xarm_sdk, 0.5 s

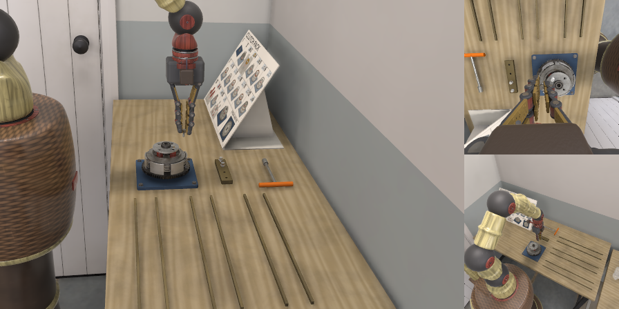R 480 48 978, 1 0 -100, -99 -11 -1, 8. Base. Camera 469 -1273 1544, 10 89 -44, 100 -8 6
arm.set_servo_cartesian([479.5, 47.5, 977.5, -179.5, 0.0, -83.8])
arm.set_gripper_position(52)
base.move(0.0, 0.0, 0.0)

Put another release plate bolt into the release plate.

arm.set_servo_cartesian([417.5, 41.2, 951.0, -180.1, -0.4, -84.3])
arm.set_gripper_position(1)
base.move(0.1, -0.1, 0.0)
